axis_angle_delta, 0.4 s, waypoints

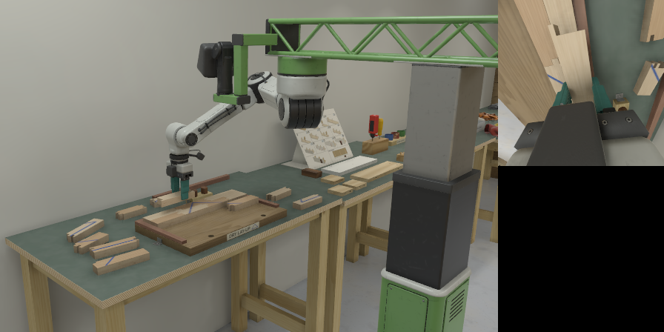R 813 74 100, 1 0 -100, 100 2 1, 41. Base. Camera -568 1139 677, 67 -69 -26, -72 -70 1

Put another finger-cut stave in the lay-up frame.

position: -8.7 -7.1 -0.4; rotation: 0.07 0.75 0.66 0.7; gripper: 3.1
base: 0.0 0.0 0.0
